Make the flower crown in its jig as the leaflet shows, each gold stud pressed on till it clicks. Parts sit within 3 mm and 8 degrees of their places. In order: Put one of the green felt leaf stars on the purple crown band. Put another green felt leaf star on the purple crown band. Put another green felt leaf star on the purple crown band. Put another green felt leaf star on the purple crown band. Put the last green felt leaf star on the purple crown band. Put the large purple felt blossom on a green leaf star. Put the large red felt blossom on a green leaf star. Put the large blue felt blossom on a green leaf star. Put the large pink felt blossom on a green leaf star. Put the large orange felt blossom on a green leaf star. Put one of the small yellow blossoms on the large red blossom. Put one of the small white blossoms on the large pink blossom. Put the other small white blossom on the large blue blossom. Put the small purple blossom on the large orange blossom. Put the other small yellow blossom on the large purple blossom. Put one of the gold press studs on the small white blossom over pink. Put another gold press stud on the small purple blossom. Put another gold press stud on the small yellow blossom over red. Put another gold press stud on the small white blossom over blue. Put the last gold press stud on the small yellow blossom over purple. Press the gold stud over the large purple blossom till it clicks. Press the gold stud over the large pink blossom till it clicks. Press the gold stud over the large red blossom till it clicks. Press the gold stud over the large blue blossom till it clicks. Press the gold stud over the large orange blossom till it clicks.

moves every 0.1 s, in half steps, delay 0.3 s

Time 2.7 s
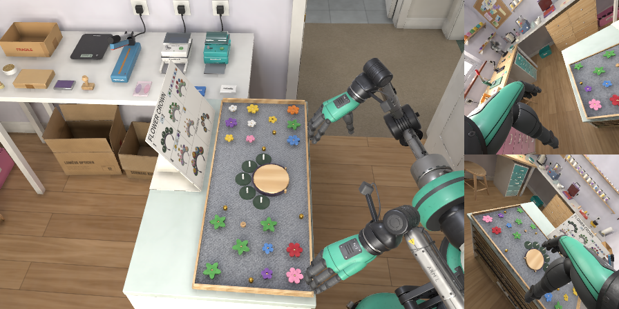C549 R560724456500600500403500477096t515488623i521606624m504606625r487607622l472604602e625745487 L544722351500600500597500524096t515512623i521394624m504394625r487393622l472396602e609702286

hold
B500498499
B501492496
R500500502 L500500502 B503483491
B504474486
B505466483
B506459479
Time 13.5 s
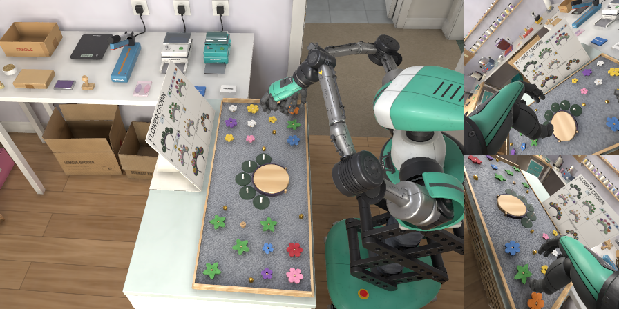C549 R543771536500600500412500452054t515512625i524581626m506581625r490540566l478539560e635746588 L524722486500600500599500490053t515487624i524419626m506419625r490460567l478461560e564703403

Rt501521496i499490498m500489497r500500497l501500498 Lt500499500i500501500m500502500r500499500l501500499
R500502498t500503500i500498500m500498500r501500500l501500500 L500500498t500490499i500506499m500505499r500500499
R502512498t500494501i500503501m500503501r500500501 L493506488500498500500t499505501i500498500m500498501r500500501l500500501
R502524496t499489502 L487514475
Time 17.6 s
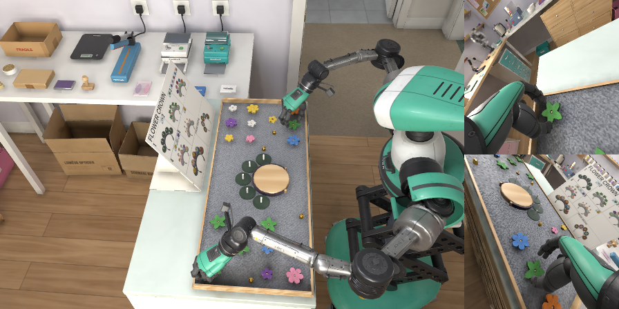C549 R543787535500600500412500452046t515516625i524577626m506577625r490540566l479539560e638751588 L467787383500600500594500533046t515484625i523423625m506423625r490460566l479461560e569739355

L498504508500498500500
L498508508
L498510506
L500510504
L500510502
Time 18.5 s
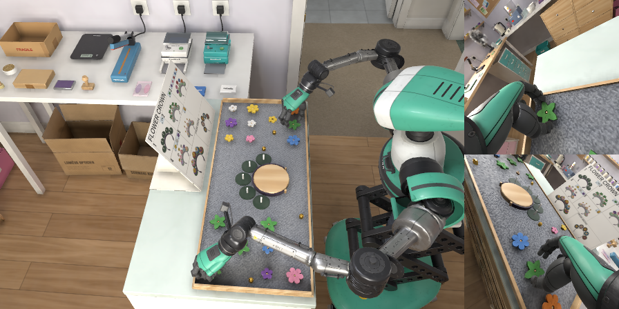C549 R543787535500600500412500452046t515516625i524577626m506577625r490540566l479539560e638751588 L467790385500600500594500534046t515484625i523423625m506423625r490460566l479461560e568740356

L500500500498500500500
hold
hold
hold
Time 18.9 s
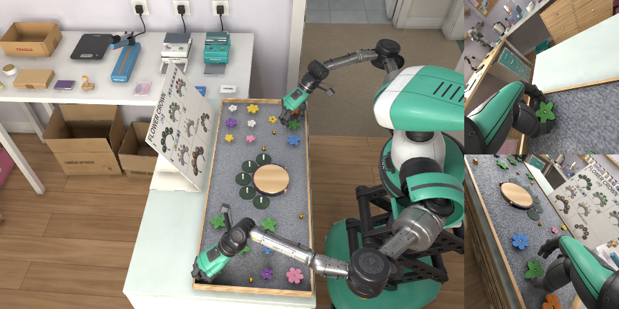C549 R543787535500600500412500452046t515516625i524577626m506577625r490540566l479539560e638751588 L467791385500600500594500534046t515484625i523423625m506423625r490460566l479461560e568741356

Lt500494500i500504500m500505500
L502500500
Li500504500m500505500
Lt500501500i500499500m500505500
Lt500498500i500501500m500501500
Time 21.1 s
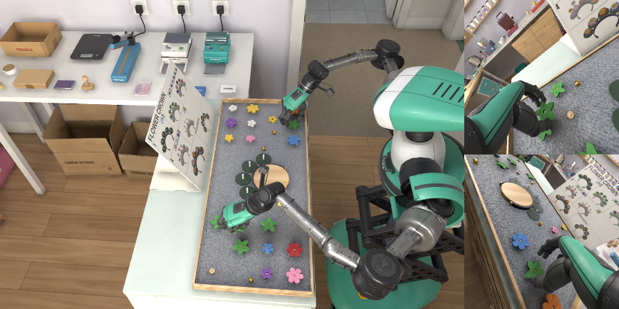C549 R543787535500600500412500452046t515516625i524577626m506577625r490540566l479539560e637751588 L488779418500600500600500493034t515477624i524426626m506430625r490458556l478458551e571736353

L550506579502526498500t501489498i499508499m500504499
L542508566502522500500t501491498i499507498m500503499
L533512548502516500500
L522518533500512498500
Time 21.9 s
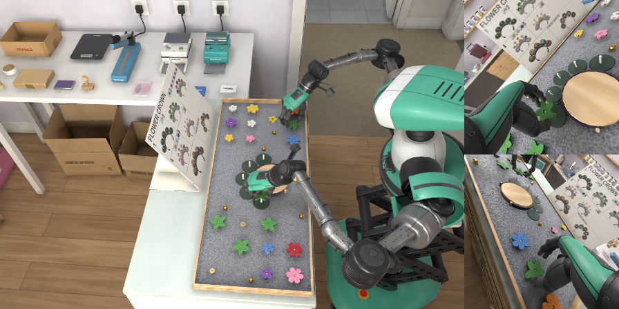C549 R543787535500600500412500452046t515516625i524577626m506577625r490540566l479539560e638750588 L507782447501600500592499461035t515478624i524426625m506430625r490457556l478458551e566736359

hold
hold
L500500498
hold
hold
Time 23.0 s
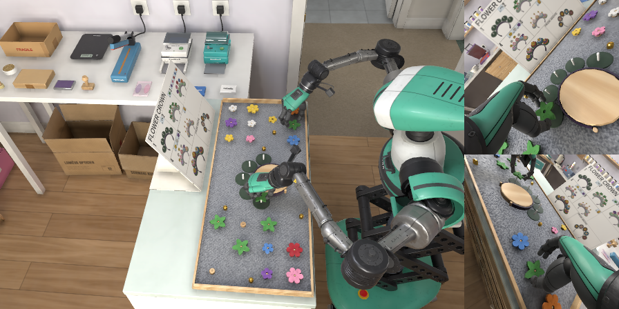C549 R543787535500600500412500452046t515516625i524577626m506577625r490540566l479539560e638751588 L507785448500600500592500461035t515478624i524426625m506430625r490457556l478458551e566736359

L500504500
L500506500
L500504500
L500506500
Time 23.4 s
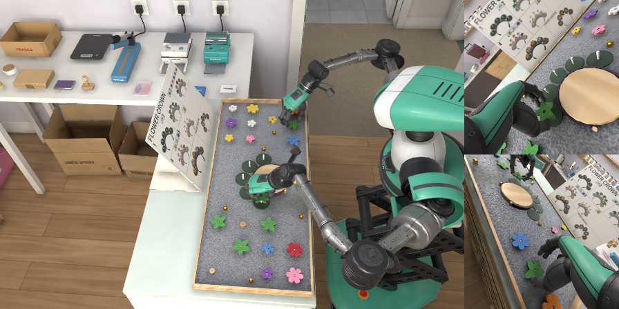C549 R543787535500600500412500452046t515516625i524577626m506577625r490540566l479539560e638751588 L508786447500600500592500461035t515478624i524426625m506430625r490457556l478458551e566736359

L500508500
L502510500
L502510500
L500510500
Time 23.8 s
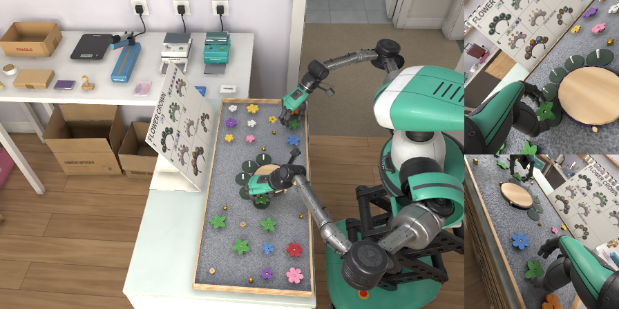C549 R543787535500600500412500452046t515516625i524577626m506577625r490540566l479539560e638751588 L507787447500600500592500461035t515478624i524426625m506430625r490457556l478458551e565737359

L500510500
L500510500
L500510500
L500508500
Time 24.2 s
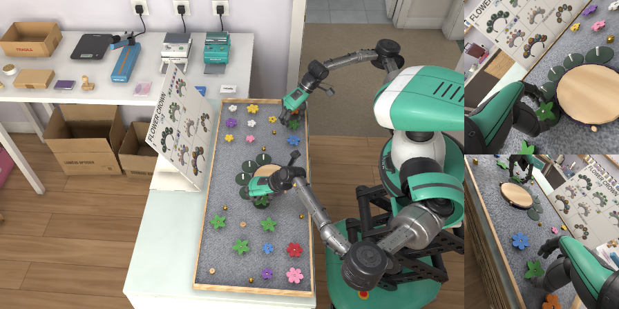C549 R543787535500600500412500452046t515516625i524577626m506577625r490540566l479539560e638751588 L508790447500600500592500461035t515478624i524426625m506430625r490457556l478458551e565738359

hold
hold
hold
Lt500495500i499504500m500501500
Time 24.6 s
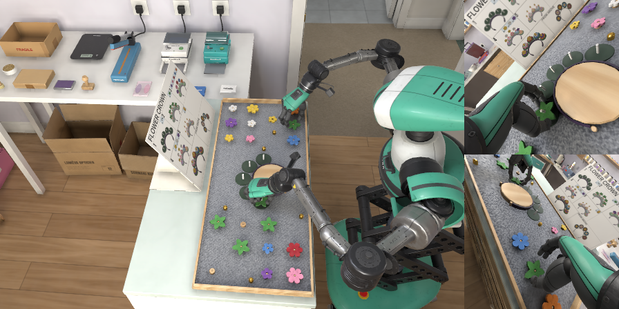C549 R543787535500600500412500452046t515516625i524577626m506577625r490540566l479539560e638751588 L507792447500600500592500461035t515478624i524426625m506430625r490457556l478458551e565739359

Lt500499500i500501500m500501500
Lt500501500i500499500m500499500
Lt500501500i500498500m500498500
Lt500502500i500498500m500497500
Lt500503500i500497500m500497500
Lt500505500i499495500m501493500r500501502l500501501
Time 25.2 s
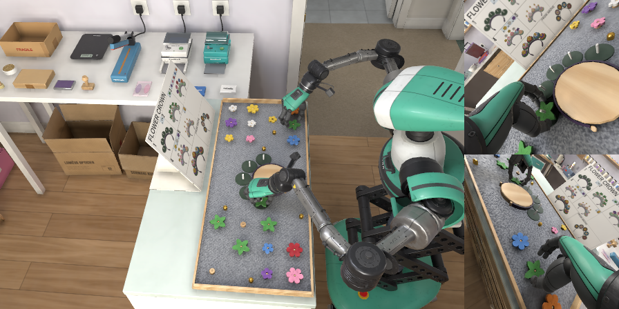C549 R543787535500600500412500452046t515516625i524577626m506577625r490540566l479539560e638751588 L507792447500600500592500461037t515479624i524425625m506430625r490457556l478458551e565739359

Lr500502506l501502505
Li500499500r500501504l500501504
Li500502500r500503504l500501503
L500494500t500501500r500502504l500500502
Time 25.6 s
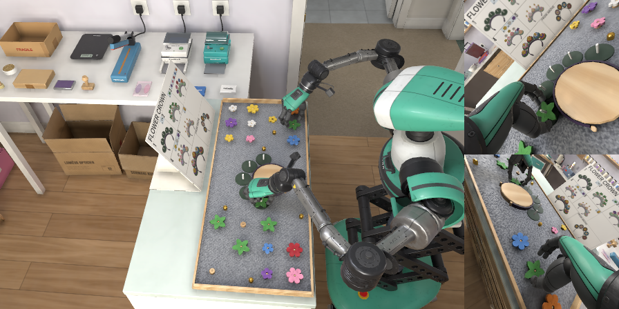C549 R543787535500600500412500452046t515516625i524577626m506577625r490540566l479539560e638751588 L507792447500600500592500461044t515482624i524421625m506425625r490457556l478459551e565739359

L500482500
L496466496500498500500l501500502
L485450491500494500500r500500502
L467448480500488500500l500500502e500476506
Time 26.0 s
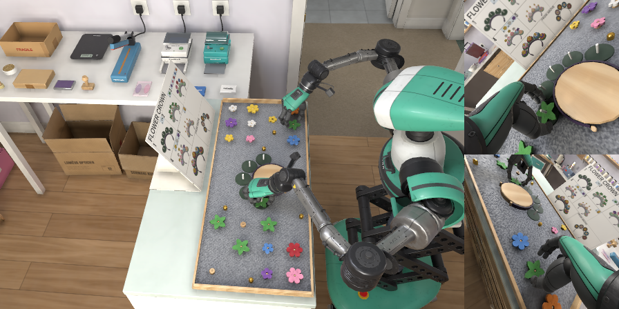C549 R543787535500600500412500452046t515516625i524577626m506577625r490540566l479539560e638751588 L507791447500600500592500461049t515485624i524421625m506421625r490460562l478460556e565739359

L440458465500480500500r500499501
L417474454500476500500r500499501
L409490451500474500500
L409498449500474502500l501501501
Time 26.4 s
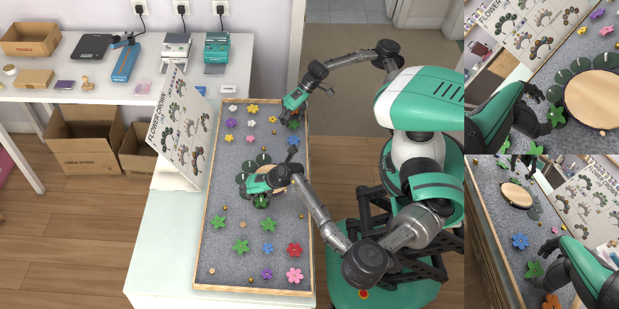C549 R543787535500600500412500452046t515516625i524577626m506577625r490540566l479539560e638751588 L504782445500600500594500465049t515485624i524421625m506421625r490461565l479460558e565735360

L415502453500476502500
L428508458500480502500e485498523
L440516465498482502500
L455522474498486502500
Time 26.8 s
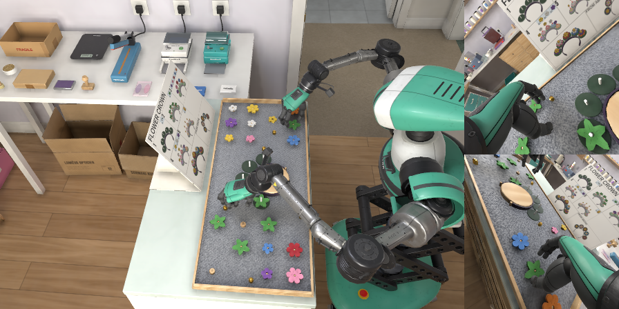C549 R543787535500600500412500452046t515516625i524577626m506577625r490540566l479539560e638751588 L486779435501600501598499483049t515485624i524421625m506421625r490460566l478461559e563735363

L473528485500490502500
L486528493
L496522496
L500512500
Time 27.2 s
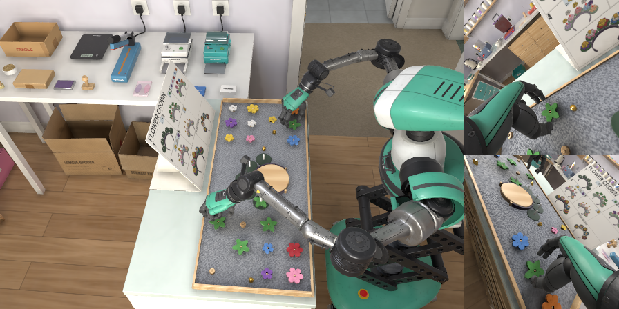C549 R543787535500600500412500452046t515516625i524577626m506577625r490540566l479539560e638751588 L472782428500600500600500496049t515485624i524421625m506421625r490460566l479461560e560736368

L502506500
hold
hold
hold
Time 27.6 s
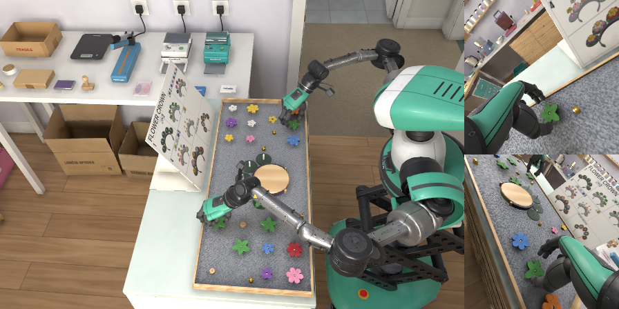C549 R543787535500600500412500452046t515516625i524577626m506577625r490540566l479539560e638751588 L470787427500600501600500498049t515485624i524421625m506421625r490460566l479461560e559738368

hold
L500500500
L500504502498498498500
L500508502
L502510502
L502510500
L500510500
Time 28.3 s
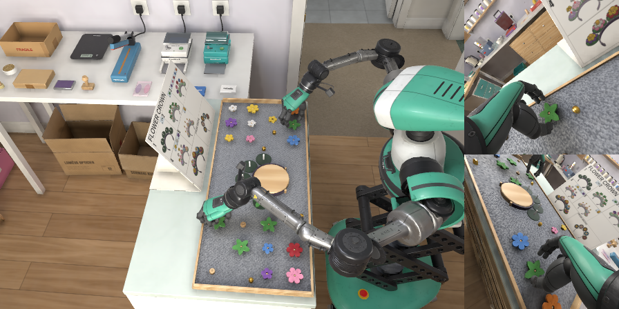C549 R543787535500600500412500452046t515516625i524577626m506577625r490540566l479539560e638751588 L471787427500600500600500498049t515485624i524421625m506421625r490460566l479461560e559738369

L500510500
L500510500
L500508500
hold
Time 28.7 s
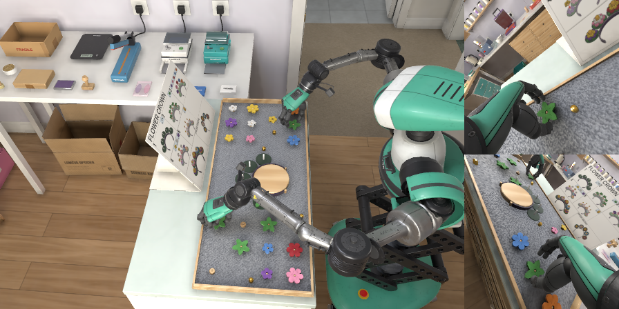C549 R543787535500600500412500452046t515516625i524577626m506577625r490540566l479539560e638751588 L471790427500600500600500499049t515485624i524421625m506421625r490460566l479461560e559739369

hold
hold
hold
hold
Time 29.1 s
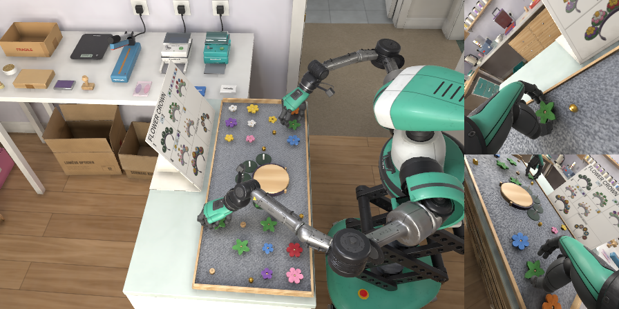C549 R543787535500600500412500452046t515516625i524577626m506577625r490540566l479539560e638751588 L471791427500600500600500499049t515485624i524421625m506421625r490460566l479461560e559740369

Lt500495500i500505500m500505500
hold
Lt500495500i500505500m500505500
Lt500496500i500505500m500505500
Lt500501500i500501500m500505500
Lt500501500m500505500
Lt500495499i500503499m500501499
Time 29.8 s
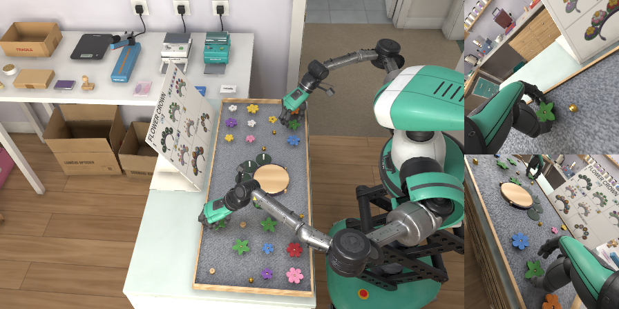C549 R543787535500600500412500452046t515516625i524577626m506577625r490540566l479539560e638751588 L471791427500600500600500498040t515481625i524426626m506427625r490460566l479461560e559740369

Lt501490498i499506499m500503498r500500497l500500498
L502494500t501489498m500504498l501500497
L502484500r500500497
L506466506500504500500i499506499r500500497l501500497
L515448519500512500500r500500497
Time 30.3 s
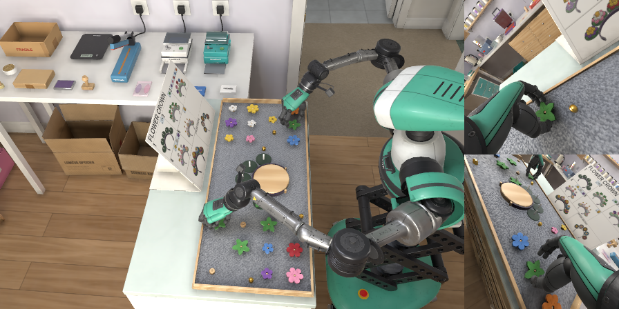C549 R543787535500600500412500452046t515516625i524577626m506577625r490540566l479539560e638751588 L470791427500600500600500498037t515480624i524427625m506429625r490460566l479461559e559740369

L530442536500518500500t500491499r500500497l500500498e508472496
L547456555500522500500r500500497l500500498
L558474571500524500500
L562488577502526500500r500499497l500499498
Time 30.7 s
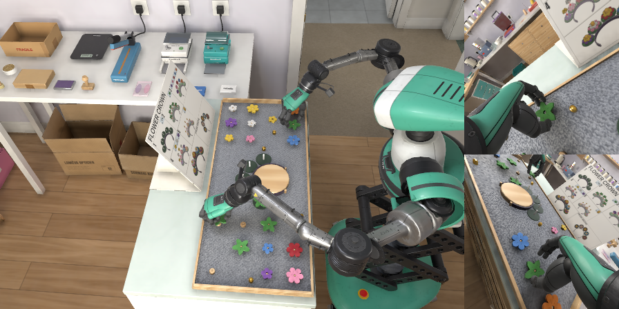C549 R543787535500600500412500452046t515516625i524577626m506577625r490540566l479539560e638751588 L472785429500600500600500495036t515479624i524427625m506429625r490460561l479461556e559738369

L560498573502524500500
L554504565500522500500
L545506556500518500500r499499499l500499499e495494512
L539510546500516500500
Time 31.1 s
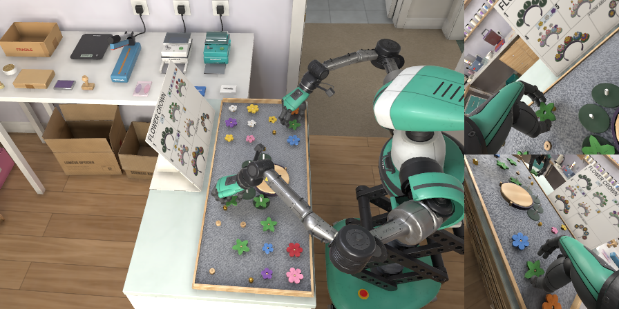C549 R543787535500600500412500452046t515516625i524577626m506577625r490540566l479539560e638751588 L483779443500600500597500477036t515480624i524428625m506429625r491460558l479461553e559734369

L528514535502512500500r499499499l500499499
L517522521502508498500r500499499l500499499
L509522510
L504518502500502500500
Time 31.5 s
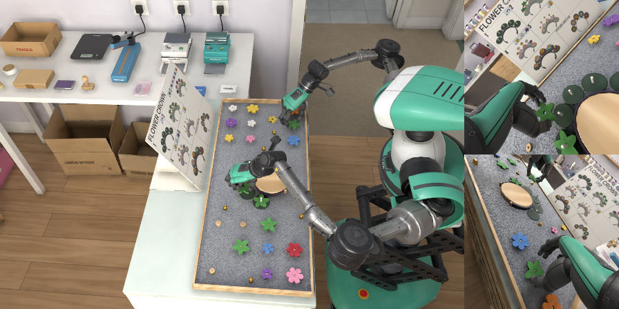C549 R543787535500600500412500452046t515516625i524577626m506577625r490540566l479539560e638751588 L493780455499600499593500464036t515480624i524428625m506429625r490459557l478459552e558734371

L500510500
L500504500
hold
hold
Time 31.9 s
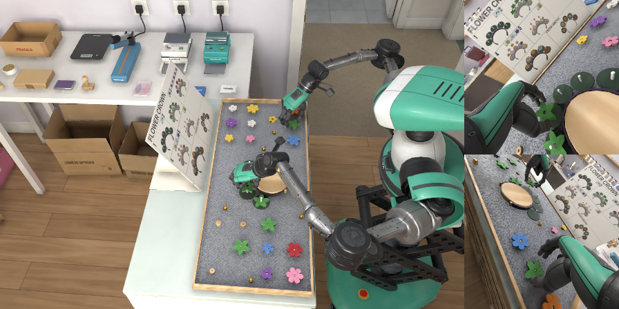C549 R543787535500600500412500452046t515516625i524577626m506577625r490540566l479539560e638751588 L496784458500600500592500460036t515480624i524428625m506429625r490458556l478458551e558736371

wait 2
R500500502
R500504506500502500500 L498500500
R502508508 L498502502
R502510506
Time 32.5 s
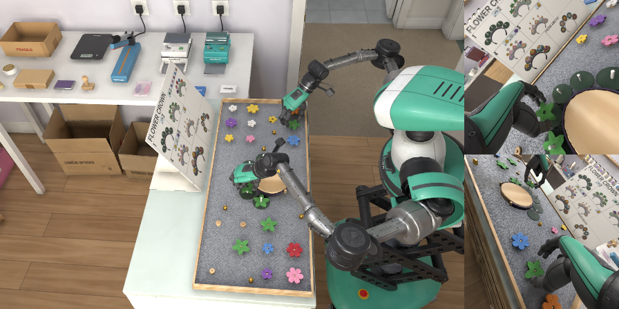C549 R543787535500600500412500452046t515516625i524577626m506577625r490540566l479539560e638751588 L496785458500600500592500460036t515480624i524428625m506429625r490458556l478458551e558736371

R502510502 L500502500
R500510502 L500502498
R500510500 L500504498
R500510500 L500504500
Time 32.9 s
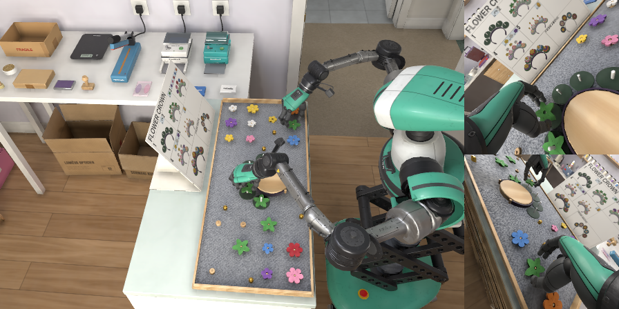C549 R543789537500600500412500453046t515516625i524577626m506577625r490540566l479539560e639752587 L496785458500600500592500460036t515480624i524428625m506429625r490458556l478458551e558736372

R500510500
R500508500498500500500 L500504500
R500506500 L502506500
R502504500 L502508500
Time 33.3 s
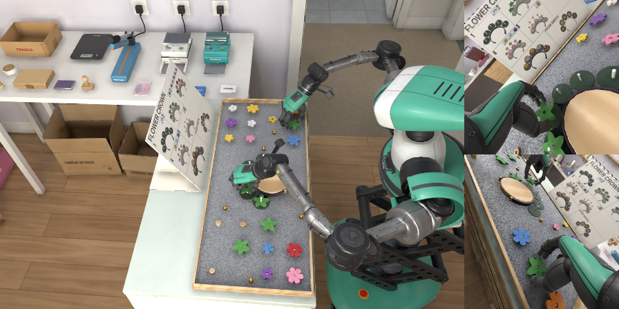C549 R543791537500600500412500453046t515516625i524577626m506577625r490540566l479539560e639752587 L495786458500600500592500460036t515480624i524428625m506429625r490458556l478458551e558737372

L500510500
L500510500
L500510500
L500510500
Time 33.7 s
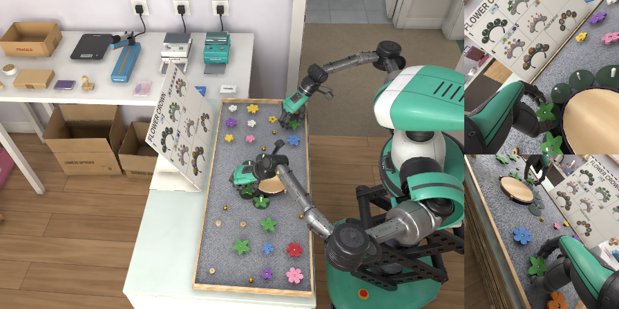C549 R543792537500600499412500453046t515516625i524577626m506577625r490540566l479539560e639753587 L496788458500600500592500460036t515480624i524428625m506429625r490458556l478458551e558737372

L500510500
L502510500
L502508500
hold
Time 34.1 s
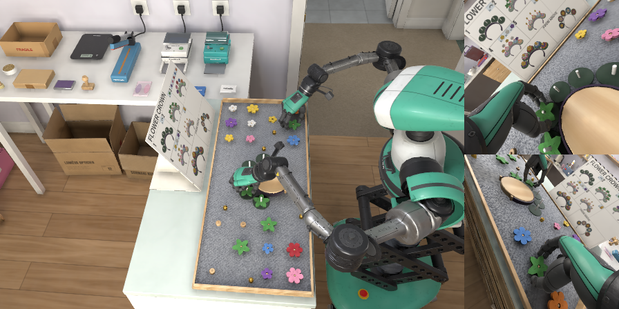C549 R543792537500600499412500453046t515516625i524577626m506577625r490540566l479539560e639753587 L495790458500600500592500460036t515480624i524428625m506429625r490458556l478458551e557738372

hold
hold
Rt500506500i500495500m500496500 Lt501494499i500503499m500502500
Rt500507500i500494500m500495500 Lt500499500i500501500m500501500
Rt500506500i500494500m500495500 Lt500501500i500499500m500499500
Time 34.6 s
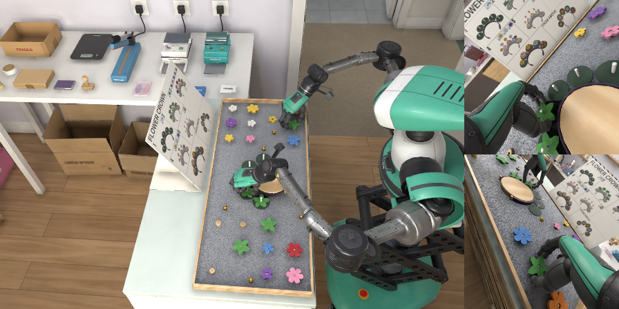C549 R543792537500600499412500453046t515516625i524577626m506577625r490540566l479539560e639753587 L496792458500600500592500460036t515480624i524428625m506429625r490458556l478458551e557739372

Rt500501500i500499500m500499500 L500500500t500502500i500498500m500499500
Rt501507498i500497499m500498499r500500499l500500499 Lt500502500i500498500m500498500
R500500500t501513497i499495498m500496498r500500497l500500497 Lt500502500i500497500m500497500
Rt501516496i499492498m500494498 Lt500504500i500496500m500494500r500501502l500501502
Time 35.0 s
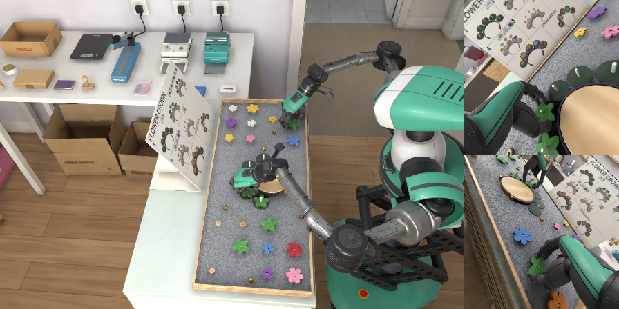C549 R543792537500600499412500453038t515520625i524572626m506574625r490540566l479539560e639753587 L496791458500600500592500460039t515481624i524426625m506428625r490458556l478458551e557739372

Rt501514497r500500497l501500497 Lr500501504l500501503
Rm500494499r500500497 Ll501503504
Rl501500498 Lr500501506l501501505
R500494500r500500497l500500498 L500494500
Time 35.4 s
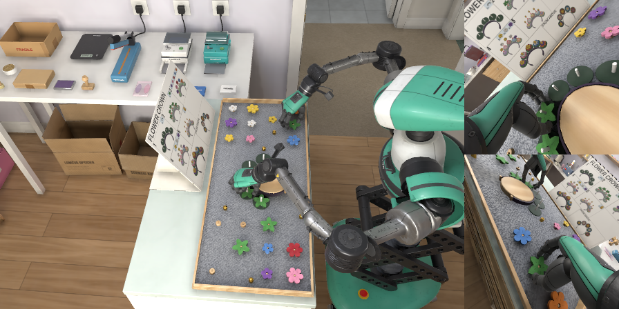C549 R543792537500600499412500453035t515523624i524572625m506574625r490540563l479540557e639753587 L495792458500600500592500460046t514484624i524423625m506423625r490458557l478459552e557739372

R500482500 L500482500r500501504l500500503
R496466494500498500500r500501497l500500498 L500466494500502500500r500500502e506482494
R483446481502494500500 L499450482500510500500r500500502l500500502e511476485
R468438464502490500500r500501498l500501498 L496446462500518500500
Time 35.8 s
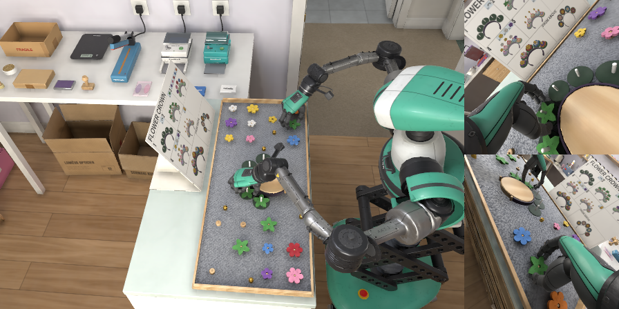C549 R543792537500600499412500453035t515523624i524572625m506574625r490540560l479540554e639753587 L495791458500600500592500460049t514486624i524422625m506421625r490460563l479460557e557739372

R449452443500486500500 L492458430500528500500
R434474430500486500500 L491476406500534500500
R428490422500486500500r499501499l500501499e400420471 L490490394500536498500
R427498420500486500500e400440463 L488496394500536498500
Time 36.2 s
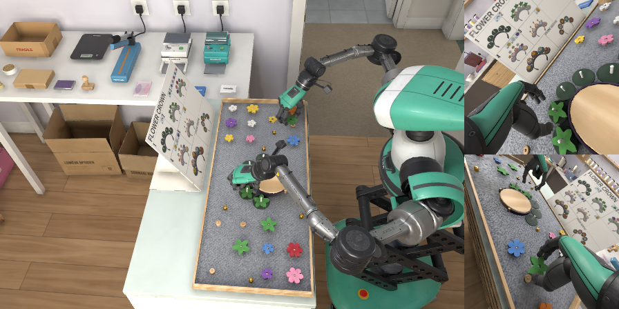C549 R539781531500600500414500448035t515523624i524572625m506574625r490541557l479540552e633745588 L495781453500600500588500452049t515486624i524422625m506421625r490460566l478461559e560735368

R428500422500486500500 L488498396500538500500
R428500424500486502500m500493498r500502499 L490500398500538500500
R428500422498484502500 L491502402500534500500
R430502424498484502500 L491508412500530500500
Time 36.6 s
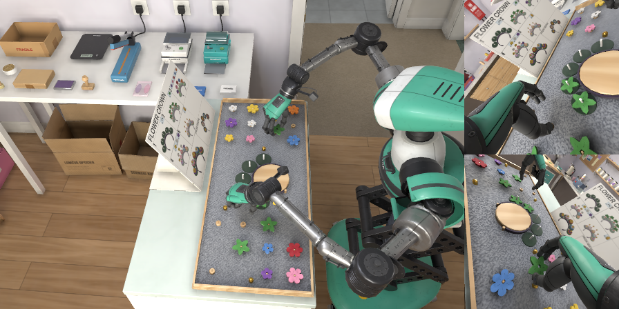C549 R524779514501600501421501439035t515523624i524572625m506574625r490542556l478541551e612728582 L493779431500600500572500431049t514486624i524422625m506421625r490460566l478461560e568739356

R434502432500486502500 L494516428500528500500e511508489
R441506439500490502500 L495522446500522500500
R451512451500492502500 L496526466498516500500
R464518462500492502500 L499528482498510498500
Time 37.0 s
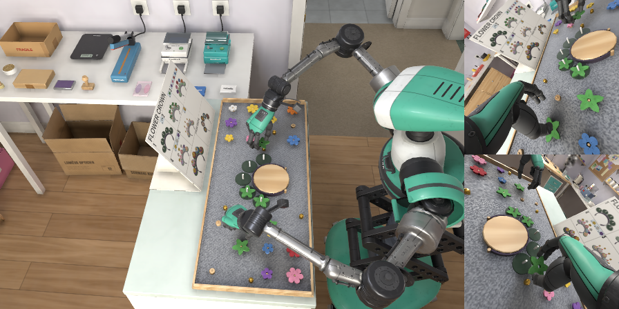C549 R509779498501600500428501430035t515522624i524572625m506573625r490543556l478541551e592721570 L491780411500600501554501416049t514486624i524422625m506421625r490460566l478461560e574743350

R477522477498494502500 L500522494
R487524489 L502514500500500500500
R496522496
R500514500
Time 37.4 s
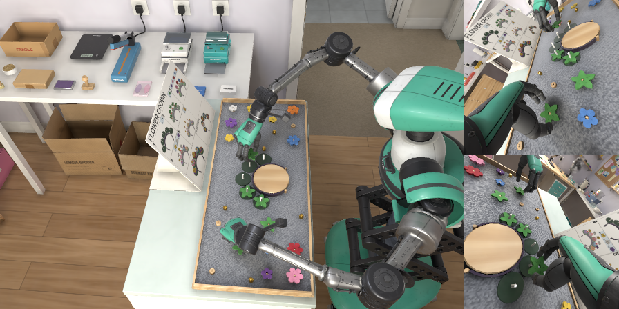C549 R499782487501600501433501426035t515522624i524572625m506573625r490543556l478541551e580722559 L490786404500600500544500410049t514486624i524422625m506421625r490460566l478461560e574745349

hold
L500500500
hold
hold
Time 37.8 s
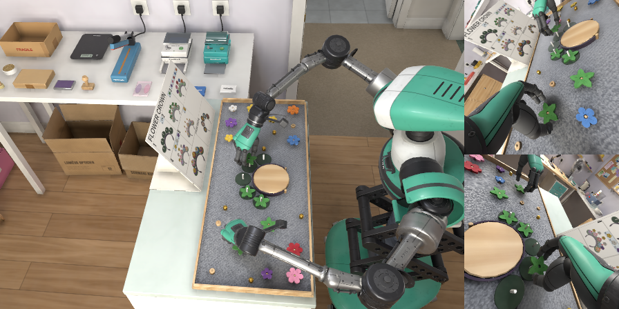C549 R498786486500600500433500425035t515522624i524572625m506573625r490543556l478541551e578724558 L490787404500600500545500410049t514486624i524422625m506421625r490460566l478461560e575746349

hold
L500500500
L500504502
R502500498 L498510502500502500500
R504500496 L500512502
L500510500
R502500496 L500508500
